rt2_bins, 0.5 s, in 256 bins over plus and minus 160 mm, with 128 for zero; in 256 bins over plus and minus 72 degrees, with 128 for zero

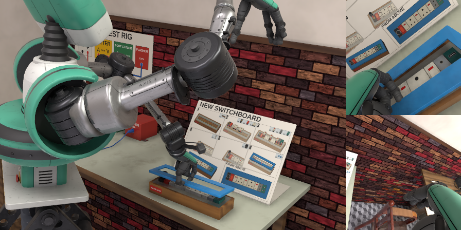R 475 -148 606, 0 0 -100, 100 0 0, 96, tips 15 -12 123, 21 106 124, 4 106 125, -13 107 122, -28 104 102. L 445 119 73, -11 -6 -99, -83 -54 12, 13, tips 17 -27 107, 18 -65 108, 6 -45 62, -10 -42 56, -22 -41 51. Base. Camera -129 -1068 744, 38 87 -31, 92 -38 6

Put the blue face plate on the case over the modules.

0 128 128 128 128 128 128 0 128 128 128 128 128 128 128 128 128 128 128 128 128 128 128 129 128 112 128 128 128 255 128 128 128 128 128 128 128 128 128 128 128 128 128 128 128 128 128 128
